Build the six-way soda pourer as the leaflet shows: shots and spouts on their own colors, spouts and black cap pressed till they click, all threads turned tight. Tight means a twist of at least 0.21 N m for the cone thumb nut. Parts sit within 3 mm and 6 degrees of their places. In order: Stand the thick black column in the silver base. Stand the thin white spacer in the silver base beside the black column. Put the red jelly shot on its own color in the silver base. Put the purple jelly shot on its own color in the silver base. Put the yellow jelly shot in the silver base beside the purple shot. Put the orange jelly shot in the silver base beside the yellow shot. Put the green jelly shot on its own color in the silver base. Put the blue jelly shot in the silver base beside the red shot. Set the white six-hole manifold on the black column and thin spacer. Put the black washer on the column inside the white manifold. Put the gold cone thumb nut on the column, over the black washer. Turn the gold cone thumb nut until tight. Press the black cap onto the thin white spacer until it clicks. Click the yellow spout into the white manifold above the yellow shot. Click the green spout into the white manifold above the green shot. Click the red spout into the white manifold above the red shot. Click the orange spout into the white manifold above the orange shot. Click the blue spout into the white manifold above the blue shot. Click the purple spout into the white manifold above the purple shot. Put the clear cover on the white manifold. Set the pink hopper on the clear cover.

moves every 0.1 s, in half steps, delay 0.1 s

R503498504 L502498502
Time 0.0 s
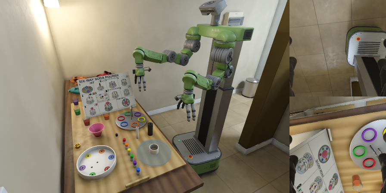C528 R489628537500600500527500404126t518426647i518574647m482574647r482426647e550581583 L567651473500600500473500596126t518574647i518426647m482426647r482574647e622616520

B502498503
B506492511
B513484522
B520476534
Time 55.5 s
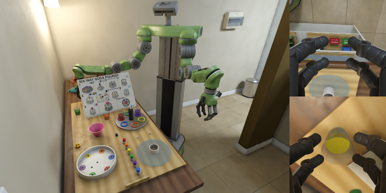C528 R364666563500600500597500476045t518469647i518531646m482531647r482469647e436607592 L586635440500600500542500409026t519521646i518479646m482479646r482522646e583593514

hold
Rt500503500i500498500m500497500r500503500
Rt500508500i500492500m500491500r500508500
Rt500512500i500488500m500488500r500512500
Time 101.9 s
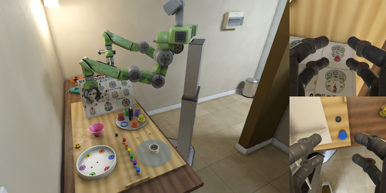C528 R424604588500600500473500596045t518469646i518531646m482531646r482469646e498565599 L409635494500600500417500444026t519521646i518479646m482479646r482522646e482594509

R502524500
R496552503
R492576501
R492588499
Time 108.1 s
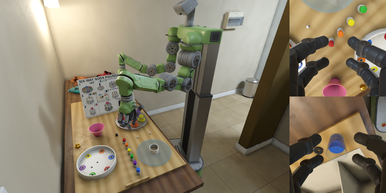C528 R444655608499598481600500494045t518469646i518531646m482531646r482469646e516621610 L480635421500600500457500410026t519521646i518479646m482479646r482522646e535594471

B495499524
B497500510
hold
hold
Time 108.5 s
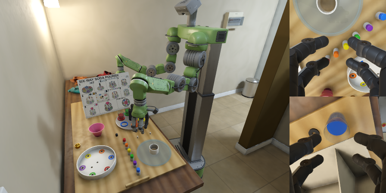C528 R443655597500598481600500502045t518469646i518531646m482531646r482469646e515621604 L493635414500600500464500407026t519521646i518479646m482479646r482522646e544594468

hold
hold
R503512506
R502524512
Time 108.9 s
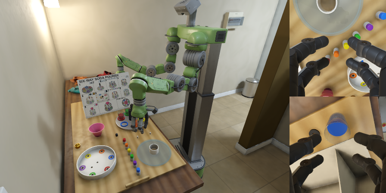C528 R443655598500598481600500502045t518469646i518531646m482531646r482469646e515622605 L493635414500600500464500407026t519521646i518479646m482479646r482522646e544594468

R500518510e499508504
Re498498502
hold
hold
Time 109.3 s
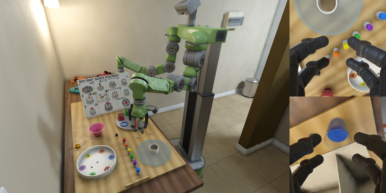C528 R443658599500598480600500502045t518469646i518531646m482531646r482469646e515622605 L493635414500600500464500407026t519521646i518479646m482479646r482522646e544593468

hold
hold
R502516502
R502534502498500500500
R502540502
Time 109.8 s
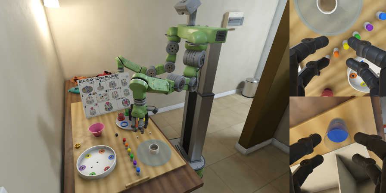C528 R443660599500598481600500502045t518469646i518531646m482531646r482469646e515624605 L493635414500600500464500407026t519521646i518479646m482479646r482522646e544593468

R502532502
R502518500
hold
hold
